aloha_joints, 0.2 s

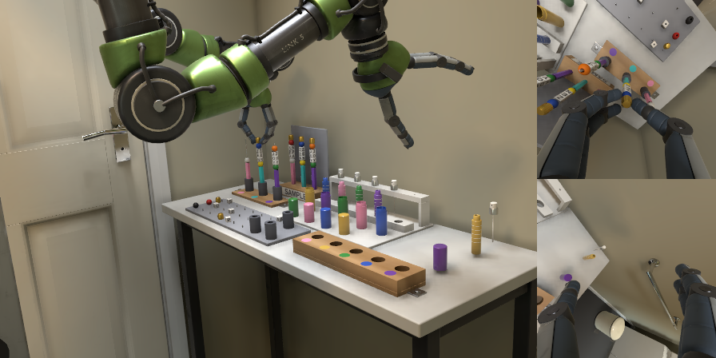R joints 16 2 118 9 -104 13, 578 -348 300, 78 -24 -58, 47 -39 79, 126, tips 0 -75 146, 12 74 147, -12 74 147. L joints 2 39 47 -34 -106 -62, 653 295 168, 1 -1 -100, -55 84 -1, 12, tips 0 15 145, 12 -15 147, -12 -14 147. Torso joints 779. Base. Camera -174 -952 416, 55 80 -24, 81 -58 -7
[0.027, 0.686, 0.817, -0.598, -1.846, -1.083, 0.10, 0.000, 0.015, 0.145, 0.012, -0.015, 0.147, -0.012, -0.014, 0.147, 0.282, 0.038, 2.054, 0.157, -1.811, 0.234, 1.00, 0.000, -0.075, 0.146, 0.012, 0.074, 0.147, -0.012, 0.074, 0.147, 0.779, 0.000, 0.000, 0.000]

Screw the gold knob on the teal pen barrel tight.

[0.060, 0.813, 0.585, -0.409, -1.966, -0.655, 0.10, 0.000, 0.015, 0.145, 0.012, -0.015, 0.147, -0.012, -0.014, 0.147, 0.282, 0.037, 2.055, 0.157, -1.812, 0.234, 1.00, 0.000, -0.075, 0.146, 0.012, 0.074, 0.147, -0.012, 0.074, 0.147, 0.779, 0.000, 0.000, 0.000]
